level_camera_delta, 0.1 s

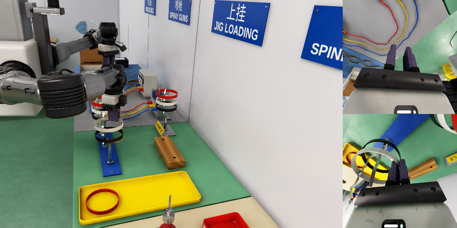R -198 434 915, 0 100 0, 20 0 98, 5. L -311 334 1364, 0 100 -1, -66 0 -75, 20. Camera 623, 2 41 91, 100 -6 0

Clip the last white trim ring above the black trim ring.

R500511500500500500511 L500500500
